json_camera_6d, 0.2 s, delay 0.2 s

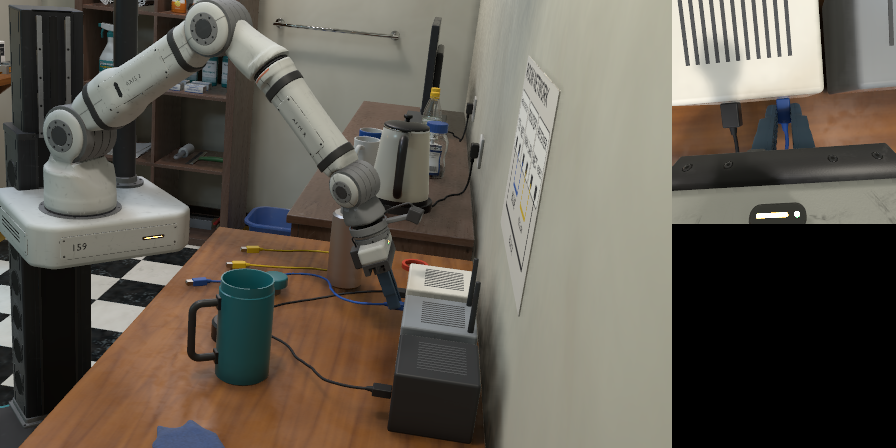R 104 136 1441, 32 92 24, -14 30 -94, 14. Base. Camera 627, 9 -94 -31
{"arm": {"position": [0.104, 0.136, 1.441], "rotation": [0.936, -0.268, -0.227, -0.143, 0.300, -0.943], "gripper": 0.014}, "base": [0.000, 0.000, 0.000]}

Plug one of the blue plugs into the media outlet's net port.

{"arm": {"position": [0.104, 0.136, 1.442], "rotation": [0.939, -0.260, -0.225, -0.143, 0.299, -0.944], "gripper": 0.029}, "base": [0.000, 0.000, 0.000]}
